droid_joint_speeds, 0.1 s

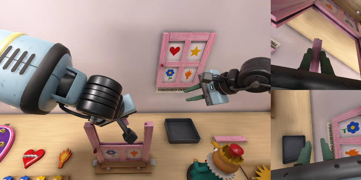R joints 126 62 -99 114 -93 48 -52, 552 -218 1047, 50 45 -74, 78 14 61, 25. L joints 147 20 -117 123 -104 62 -53, 464 46 1024, 50 -9 -86, -28 92 -26, 23. Torso joints 432. Base. Camera 186 0 1356, 79 -1 -61, -1 -100 0

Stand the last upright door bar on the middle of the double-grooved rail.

[0.00, -0.01, 0.00, -0.01, 0.00, 0.00, 0.01, 0.77, 0.04, -0.43, -0.06, 0.67, -0.76, 0.70, 0.50, 1.00, 0.001, 0.000, 0.000, 0.00]
